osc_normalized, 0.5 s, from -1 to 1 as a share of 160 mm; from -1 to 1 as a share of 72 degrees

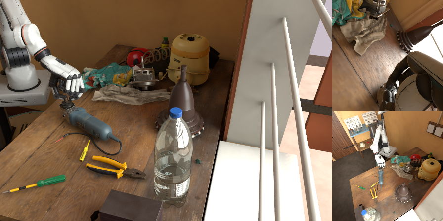R 374 -488 824, -6 -29 -96, 99 -15 -1, 0, tips 24 53 155, 26 79 157, 9 63 90, -14 59 80, -31 59 73. Base. Camera 589 -1586 1511, 14 81 -56, 99 -15 3

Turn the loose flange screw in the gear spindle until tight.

[0.006, 0.005, 0.000, 0.004, -0.002, 0.317, 1.00, 0.000, 0.000, 0.000, 0.000, 0.000, 0.000, 0.000, -0.004, 0.070, 0.001, -0.009, 0.062, 0.001, -0.014, 0.054, 0.000, 0.000, 0.000]
